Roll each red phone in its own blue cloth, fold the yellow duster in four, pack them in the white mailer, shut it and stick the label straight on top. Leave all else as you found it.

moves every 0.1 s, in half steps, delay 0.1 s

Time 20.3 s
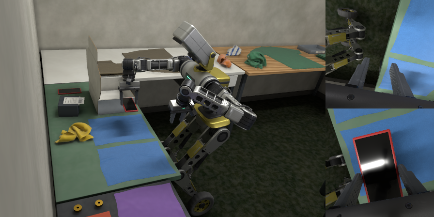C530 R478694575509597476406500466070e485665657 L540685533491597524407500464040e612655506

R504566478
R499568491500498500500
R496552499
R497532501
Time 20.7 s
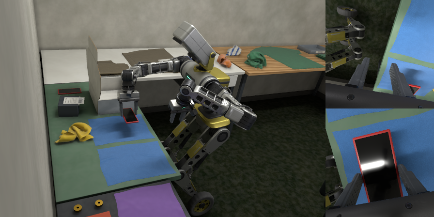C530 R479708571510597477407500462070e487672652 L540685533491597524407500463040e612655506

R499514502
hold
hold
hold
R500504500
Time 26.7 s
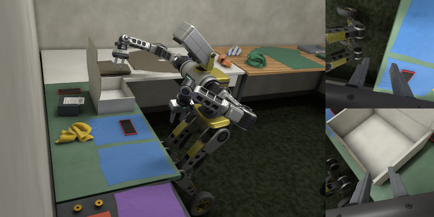C530 R446688690491573433401500514033e517668745 L540685533490597524407500463040e612655506

R485544565480500503500
R489558555480500503500
R491560543480500503500
R495556532482500502500
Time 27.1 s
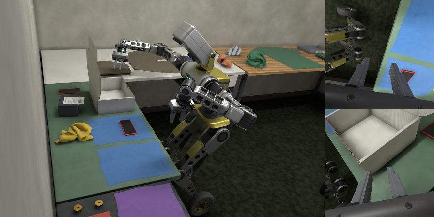C530 R443698703489562422401500513030e521667747 L540685533490597524407500463040e612655506

R497542520487500502500
R500526513493500502500
R500512506
hold
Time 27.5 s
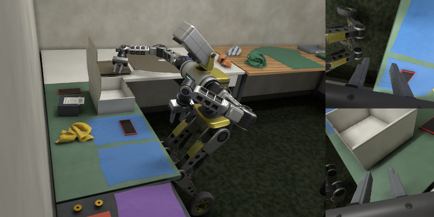C530 R443706707488555417401500514030e520669747 L540685533491597524407500463040e612655506

R500500500500500500500
R500500500
B501500500
B508500500
B520500500
B535500500
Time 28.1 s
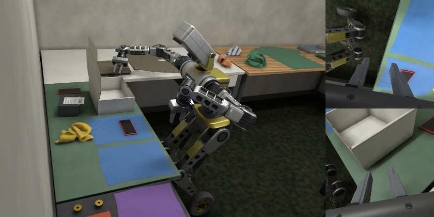C530 R442706707488555417401499514030e519669746 L539684533490597524407500463040e611655505

B547500500
B555500500
B559500500
B559500500
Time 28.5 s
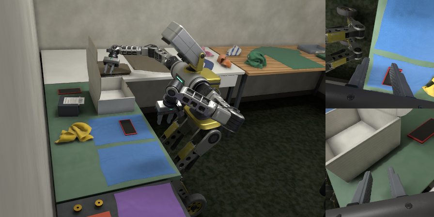C530 R424706700488555417401500514030e502669739 L522685526490597524407500463040e593655498

B555500500
B547500500
B536500500
B522500500
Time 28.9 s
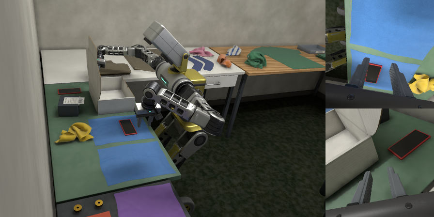C530 R401706691489555417401500513030e479669730 L499685517491597524407500463040e571655489

hold
hold
hold
hold
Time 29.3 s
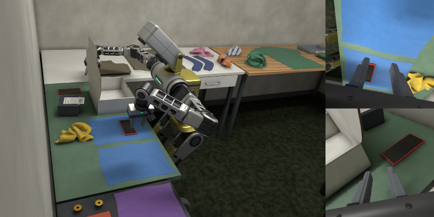C530 R396706689489555417401500513030e474669728 L494685515491597524407500463040e566655487

hold
hold
R492504493
R482510485
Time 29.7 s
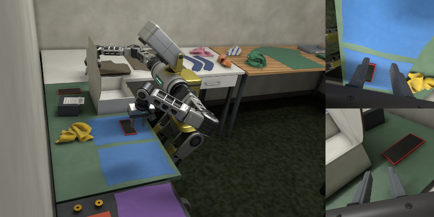C530 R397706689488555417401500514030e475669728 L494685515491597524407500463040e566655487

R466518475
R454524467500500500497
R441530456
R435532449
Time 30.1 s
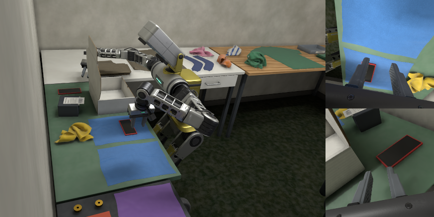C530 R390710684489555417401500513027e468676723 L494685515491597524407500463040e566655487

R442532448
R452528451500502500500
R465522456
R474516459
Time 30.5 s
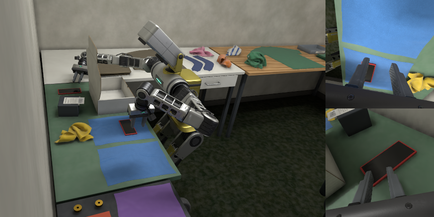C530 R377716673489554417401500513027e455683710 L494685515490597524407500463040e566655487

R480512461
R486512461
R489512466
R490512473
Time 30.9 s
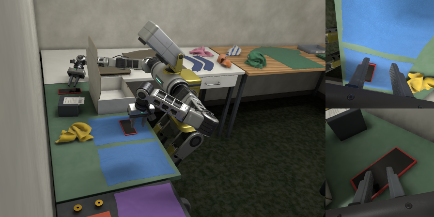C530 R373719664488554417401500514027e451685704 L494685515491597524407500463040e566655487

R492512482
R496512488
R498510495
R500508500
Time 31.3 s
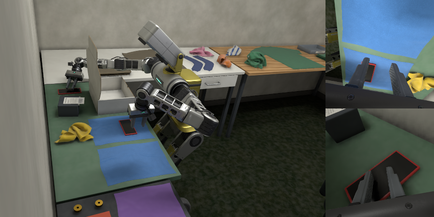C530 R371722660488554417401500514027e449686701 L494685515491597524407500463040e566655487

R500506500
hold
hold
hold
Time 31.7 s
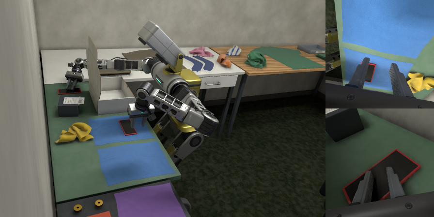C530 R371723659488554417401500514027e449686701 L494685515491597524407500463040e566655487

R502502501
R501502503
R500504506
R501504509
R505504517
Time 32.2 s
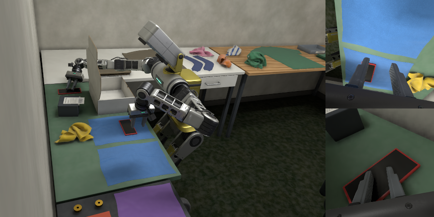C530 R371723660488554417401500514027e449686701 L494685515490597524407500463040e566655487

R506504524
R505504527
R507504528
R511504527
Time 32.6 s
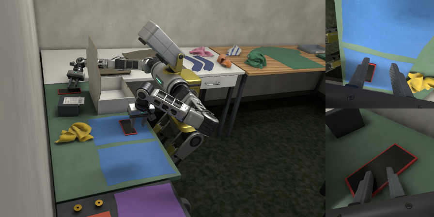C530 R372723665488554417401500514027e450686702 L494685515490597524407500463040e566655487

R513504528
R513504528
R512504526
R510504519
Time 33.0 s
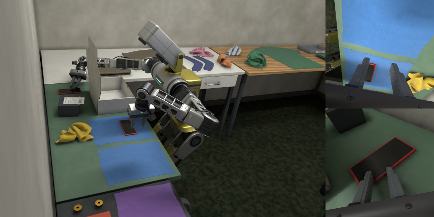C530 R375723671488554417401500514027e452686705 L494685515490597524407500463040e566655487

R506504513
R504504508
hold
hold
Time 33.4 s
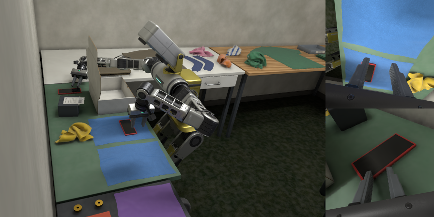C530 R376724673488554417401500514027e453685707 L494685515491597524407500463040e566655487

R499498497
R499494491500498500494
R501490475502494501500
R504490459502490501494
R505492449503486499500
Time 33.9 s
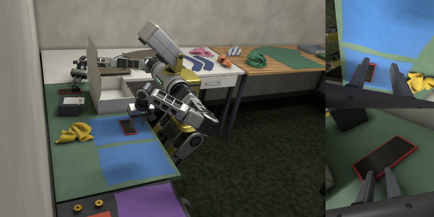C530 R376722671490555417401500512021e453685707 L494685515491597524407500463040e566655487

R507496443504484499495
R507498443504484501500
R509500446502486501497
R507500451500490500500
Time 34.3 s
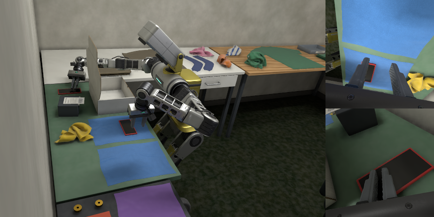C530 R378722659499557418400500501010e450685703 L494685515491597524407500463040e566655487

R507502458501496498497
R506506470
R504510482500500500500
R503510492
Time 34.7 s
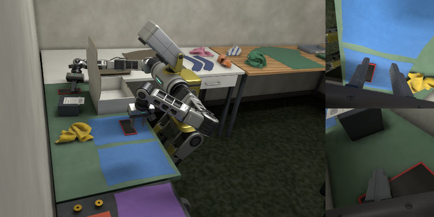C530 R379722650503557418400500496000e449686701 L494685515491597524407500463040e566655487

R501510498
R500510500
R500508500
hold
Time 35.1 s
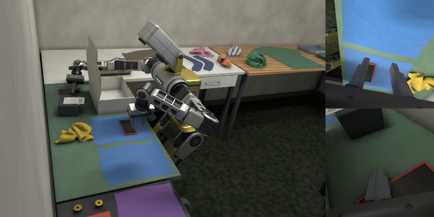C530 R379724649503557418400500496000e450687700 L494685515491597524407500463040e566655487

hold
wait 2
R500500506
R500500513
R499500521
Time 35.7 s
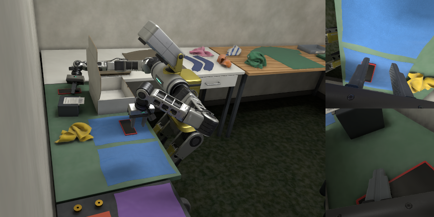C530 R380725649503557418400500496000e450688700 L494685515491597524407500463040e566655487

R499500525
R500500530
R500500530
R500500530
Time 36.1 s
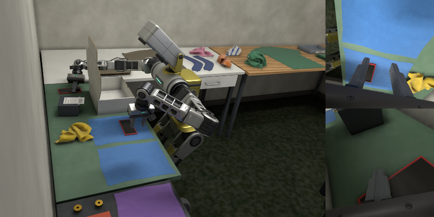C530 R379725655503557418400500496000e450687701 L494685515491597524407500463040e566655487

R500500530
R500500530
R501500528
R501500522
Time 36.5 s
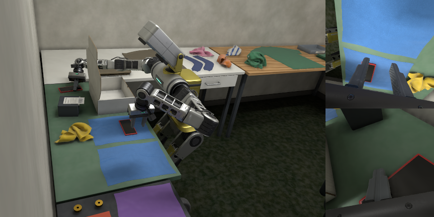C530 R380725661503557418400500496000e450686701 L494685515491597524407500463040e566655487

R499500515
R499500508
hold
hold
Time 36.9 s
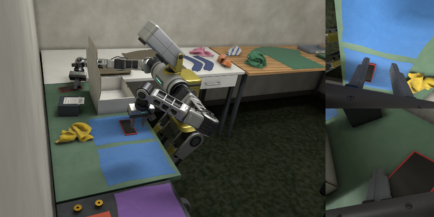C530 R380725665503557418400500496000e449685701 L494685515491597524407500463040e566655487

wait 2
R500496500
R499492497500500500507
R497484497500502500500
R492480497500506500514
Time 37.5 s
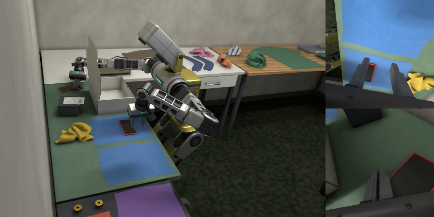C530 R379723664503557418400500496004e449685701 L494685515491597524407500463040e566655487

R488482504500516500500
R482490508500524500518
R478496513497530501500
R478498515497534501517
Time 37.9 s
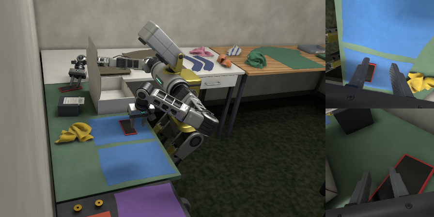C530 R376720665492557418400500510035e452684706 L494685515491597524407500463040e566655487

R477498517498534499500
R476500519498534499517
R477500517499534502500
R480500514499534502512
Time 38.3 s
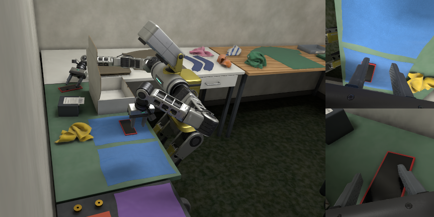C530 R371720669471556423406500535069e458684713 L494685515491597524407500463040e566655487

R486502510500536500500
R490506505501536498510
R493506502503532499500
R496506501503528499503
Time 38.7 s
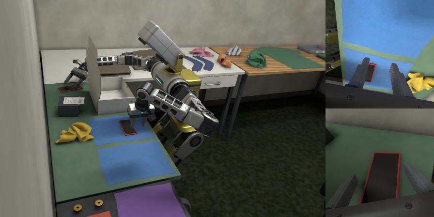C530 R368721671452557433419500559091e465682720 L494685515491597524407500463040e566655487

R500510500500522500500
R500512500500514500500
R500514500
R500514500
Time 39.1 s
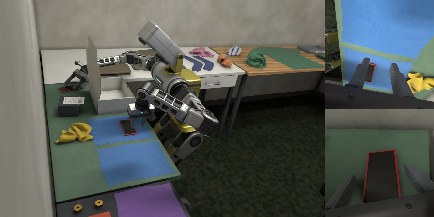C530 R368723671443557441428500569094e468679722 L494685515491597524407500463040e566655487

R500512500
R498508499
hold
hold
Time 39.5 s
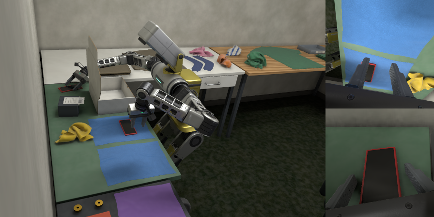C530 R368725671443557441428500569094e468680722 L494685515491597524407500463040e566655487

hold
R502500501500500500494
R502502501
hold
R500500500500500500494
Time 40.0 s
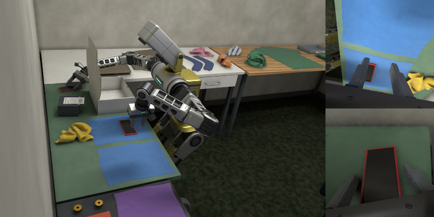C530 R368725671443557441428500569088e468680722 L494685515491597524407500463040e566655487

hold
R500500500500500500496
hold
hold
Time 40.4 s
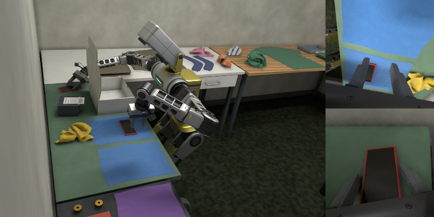C530 R368725671443557441428500569078e468680722 L494685515491597524407500463040e566655487

R500500500500500500493
hold
R500500500500500500493
hold
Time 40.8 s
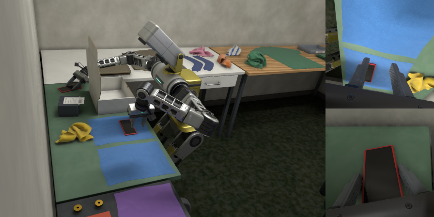C530 R368725671443557441428500569070e468680722 L494685515491597524407500463040e566655487

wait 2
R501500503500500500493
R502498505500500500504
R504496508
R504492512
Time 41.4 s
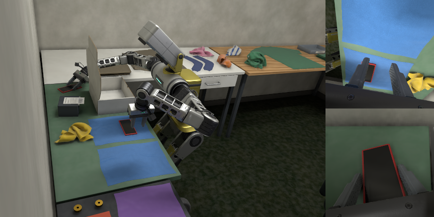C530 R368725672443557441428500569069e468680723 L494685515491597524407500463040e566655487

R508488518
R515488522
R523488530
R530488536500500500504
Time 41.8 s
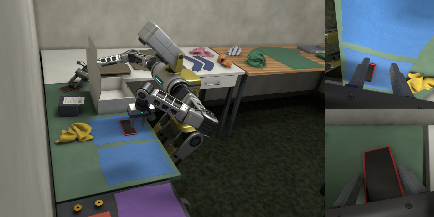C530 R371723676443557441428500570070e470677725 L494685515491597524407500463040e566655487

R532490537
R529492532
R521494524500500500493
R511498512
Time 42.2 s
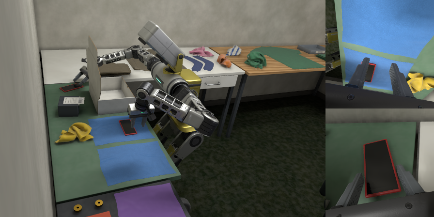C530 R377721683443557441428500570064e476669729 L494685515491597524407500463040e566655487

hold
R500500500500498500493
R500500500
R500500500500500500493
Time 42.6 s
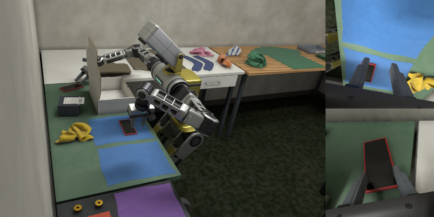C530 R378721684443557441428500569050e477667730 L494685515491597524407500463040e566655487

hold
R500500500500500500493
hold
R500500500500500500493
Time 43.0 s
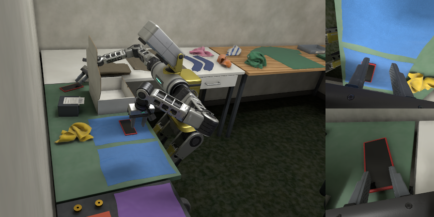C530 R378721684443557441428500569036e477667730 L494685515491597524407500463040e566655487

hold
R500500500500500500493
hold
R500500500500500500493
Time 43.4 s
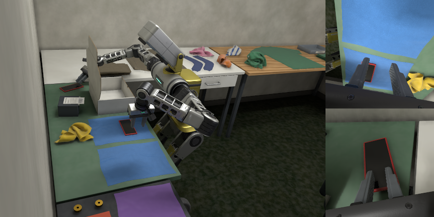C530 R378721684443557441428500569022e477667729 L494685515491597524407500463040e566655487

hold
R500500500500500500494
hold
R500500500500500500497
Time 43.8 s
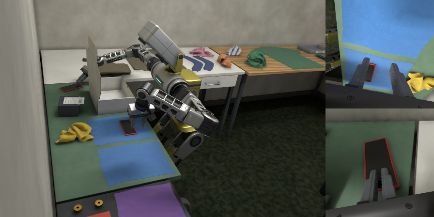C530 R378721684443557441428500569009e477667729 L494685515491597524407500463040e566655487

hold
R499500497500500500527
R497500497
R494500494500500500523
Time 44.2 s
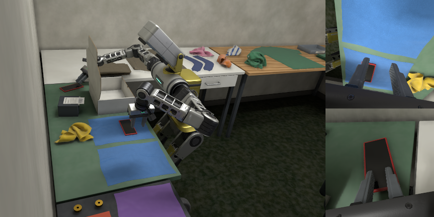C530 R378721684443557441428500569029e477667729 L494685515491597524407500463040e566655487

R493500491
R491500488500500500518
R490502486
R490502486500500500517
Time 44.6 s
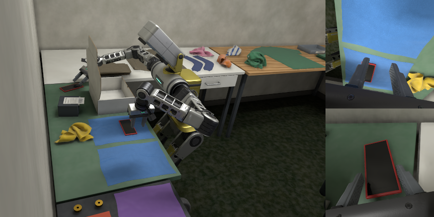C530 R376721682443557441428500569064e476669729 L494685515491597524407500463040e566655487

R489500488
R488502485500500500509
R485510482
R487516483
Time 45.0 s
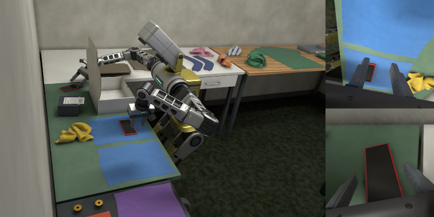C530 R374721679443557441428500569090e474673727 L494685515491597524407500463040e566655487

R491518488
R498516495
R499512497
R500508500
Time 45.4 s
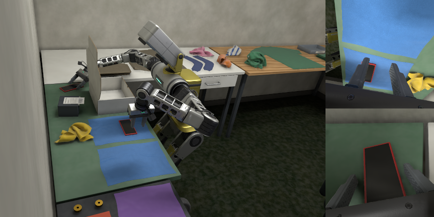C530 R372725676443557441428500569090e472676726 L494685515491597524407500463040e566655487

hold
hold
R499502502500500500497
hold
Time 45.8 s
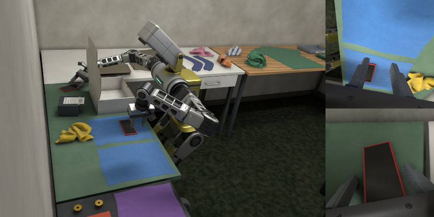C530 R372725676443557441428500569089e472677725 L494685515491597524407500463040e566655487

R500502500500500500497
hold
R500502500501500498497
hold
